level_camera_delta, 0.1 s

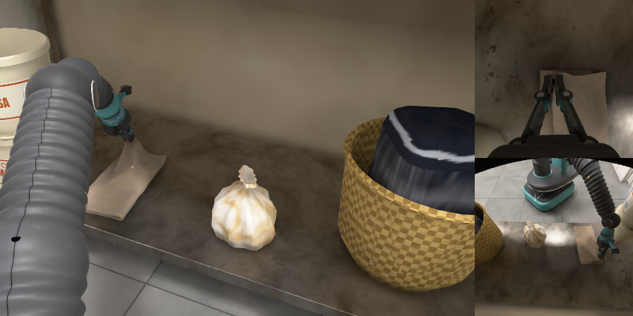R -304 643 1028, 12 85 52, 97 0 -23, 3. Camera 870, 3 57 82, 100 -5 0

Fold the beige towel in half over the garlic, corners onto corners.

R494532509501499499502
